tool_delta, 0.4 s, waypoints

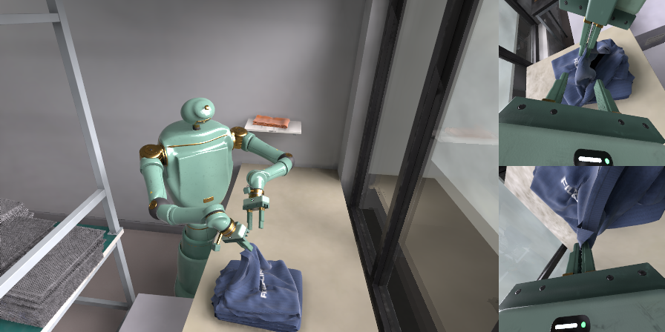R 3 834 881, 59 80 6, -73 51 45, 3. L 30 799 971, -3 64 -76, -75 50 44, 50. Base. Camera 1877, 0 47 88, 100 -1 0

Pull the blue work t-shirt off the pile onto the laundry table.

R502499499500479500497 L510501524500488500500 B500500500
